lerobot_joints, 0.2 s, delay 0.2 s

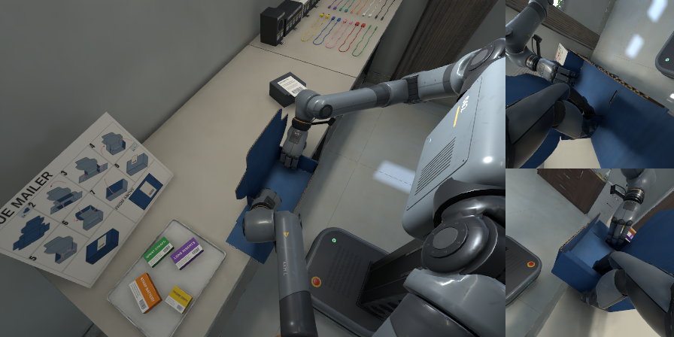R joints 17 43 -40 116 66 -71 -43, 429 -87 824, -1 -5 -100, -2 100 -5, 16, tips 17 34 124, 25 67 124, 6 66 125, -14 62 122. L joints 16 71 -54 128 59 -30 -50, 439 139 832, 44 -4 -90, 10 99 1, 0, tips 15 -40 123, 24 -54 124, 6 -53 124, -13 -52 120. Torso joints 695. Base. Camera 271 418 1565, 31 -45 -84, -85 -52 -4
{"right_j1.pos": 16.6, "right_j2.pos": 42.7, "right_j3.pos": -39.8, "right_j4.pos": 115.5, "right_j5.pos": 66.2, "right_j6.pos": -70.6, "right_j7.pos": -42.5, "right_grip.pos": 16, "right_thumb_x.pos": 17.1, "right_thumb_y.pos": 34.1, "right_thumb_z.pos": 123.8, "right_index_x.pos": 25.4, "right_index_y.pos": 67.4, "right_index_z.pos": 124.4, "right_middle_x.pos": 5.6, "right_middle_y.pos": 65.5, "right_middle_z.pos": 124.6, "right_ring_x.pos": -13.9, "right_ring_y.pos": 62.4, "right_ring_z.pos": 121.6, "left_j1.pos": 16.5, "left_j2.pos": 70.7, "left_j3.pos": -54.5, "left_j4.pos": 127.7, "left_j5.pos": 59.0, "left_j6.pos": -30.4, "left_j7.pos": -50.1, "left_grip.pos": 0, "left_thumb_x.pos": 15.3, "left_thumb_y.pos": -40.1, "left_thumb_z.pos": 123.0, "left_index_x.pos": 24.1, "left_index_y.pos": -53.5, "left_index_z.pos": 124.4, "left_middle_x.pos": 5.6, "left_middle_y.pos": -52.9, "left_middle_z.pos": 124.1, "left_ring_x.pos": -13.1, "left_ring_y.pos": -52.5, "left_ring_z.pos": 120.4, "t1.pos": 694.8, "forward.pos": 0.0, "left.pos": 0.0, "turn_left.pos": 0.0}

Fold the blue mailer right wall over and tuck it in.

{"right_j1.pos": 16.3, "right_j2.pos": 42.4, "right_j3.pos": -38.5, "right_j4.pos": 114.2, "right_j5.pos": 69.0, "right_j6.pos": -69.3, "right_j7.pos": -45.2, "right_grip.pos": 0, "right_thumb_x.pos": 18.2, "right_thumb_y.pos": 49.5, "right_thumb_z.pos": 118.4, "right_index_x.pos": 24.4, "right_index_y.pos": 59.4, "right_index_z.pos": 122.3, "right_middle_x.pos": 5.6, "right_middle_y.pos": 60.5, "right_middle_z.pos": 122.6, "right_ring_x.pos": -13.9, "right_ring_y.pos": 58.4, "right_ring_z.pos": 120.6, "left_j1.pos": 16.8, "left_j2.pos": 70.0, "left_j3.pos": -55.3, "left_j4.pos": 126.2, "left_j5.pos": 59.9, "left_j6.pos": -30.4, "left_j7.pos": -51.1, "left_grip.pos": 0, "left_thumb_x.pos": 19.9, "left_thumb_y.pos": -70.1, "left_thumb_z.pos": 108.1, "left_index_x.pos": 23.1, "left_index_y.pos": -36.4, "left_index_z.pos": 116.7, "left_middle_x.pos": 5.6, "left_middle_y.pos": -43.0, "left_middle_z.pos": 118.7, "left_ring_x.pos": -13.2, "left_ring_y.pos": -49.5, "left_ring_z.pos": 119.6, "t1.pos": 694.2, "forward.pos": 0.0, "left.pos": 0.0, "turn_left.pos": 0.0}
